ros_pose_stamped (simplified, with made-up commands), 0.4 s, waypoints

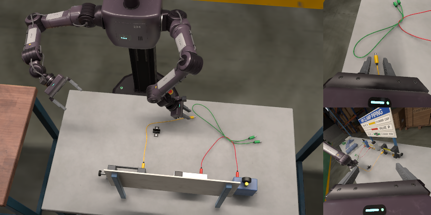R 507 -247 324, 45 81 -39, 73 -58 -36, 110. L 407 326 51, 0 66 -75, 100 0 0, 34. Base. Camera 1311 287 1954, -44 -5 -90, -10 99 -1
right_pose: {position: {x: 0.5071, y: -0.2472, z: 0.3240}, orientation: {x: -0.789, y: -0.269, z: -0.410, w: 0.371}}
right_gripper: {position: 0.1100}
left_pose: {position: {x: 0.4074, y: 0.3261, z: 0.0508}, orientation: {x: -0.663, y: -0.660, z: -0.249, w: 0.250}}
left_gripper: {position: 0.0344}
base: {forward: 0.0000, left: 0.0000, turn_left: 0.000}

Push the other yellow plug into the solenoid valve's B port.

right_pose: {position: {x: 0.5071, y: -0.2472, z: 0.3240}, orientation: {x: -0.788, y: -0.269, z: -0.410, w: 0.371}}
left_pose: {position: {x: 0.4076, y: 0.3298, z: 0.0405}, orientation: {x: -0.663, y: -0.659, z: -0.253, w: 0.248}}
